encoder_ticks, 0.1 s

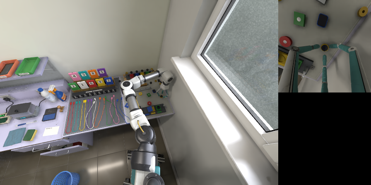R joints 85 59 99 89 -83 -90 14, -98 -712 36, 0 0 -100, -95 -31 0, 42, tips 0 -27 200, 24 13 199, -24 14 200. Torso joints 265. Base. Head -84 56. Camera 79 -83 997, 6 -55 -83, -99 -11 0
3014,2717,3178,3064,1099,1021,2202,42,0,-27,200,24,13,199,-24,14,200,265,0,0,2048,1094,2685

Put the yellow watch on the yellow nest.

2995,2715,3214,3061,1107,1042,2209,42,0,-27,200,24,13,199,-24,14,200,266,0,0,2048,1095,2685
